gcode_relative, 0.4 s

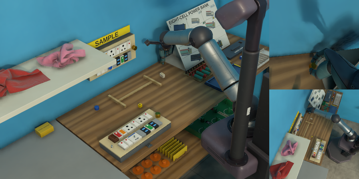R 765 -50 46, 0 0 -100, 87 -49 0, 18, tips 15 31 124, 23 64 124, 6 64 125, -10 40 59, -22 40 54. Base. Camera -785 955 1148, 73 -38 -57, -50 -87 -5

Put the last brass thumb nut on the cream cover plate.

G91 G1 X-56.4 Y76.6 Z20.9 A0.0 B-0.2 C8.9 S3.0
M100 (ring) 0.1 0.9 -1.7
M100 (little) -0.3 0.9 -2.0
